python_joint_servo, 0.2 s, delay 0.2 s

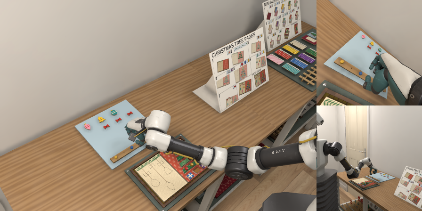R joints 28 17 76 -7 -75 40, 563 -429 56, 0 1 -100, 72 -70 -1, 10, tips 18 29 106, 18 65 108, 7 43 74, -10 40 66, -22 39 59. Torso joints 365. Base. Camera 502 309 1008, -1 -71 -71, -99 -7 9
arm.servo_j([0.492, 0.302, 1.332, -0.127, -1.308, 0.705])
arm.gripper.move(0.010)
arm.move_thumb(0.018, 0.029, 0.106)
arm.move_index(0.018, 0.065, 0.108)
arm.move_middle(0.007, 0.043, 0.074)
arm.move_ring(-0.010, 0.040, 0.066)
arm.move_little(-0.022, 0.039, 0.059)
torso.move(0.365)
base.move(0.000, 0.000, 0.000)

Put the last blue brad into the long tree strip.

arm.servo_j([0.492, 0.292, 1.286, -0.150, -1.253, 0.716])
arm.move_thumb(0.017, 0.029, 0.106)
arm.move_ring(-0.010, 0.040, 0.065)
arm.move_little(-0.021, 0.039, 0.059)
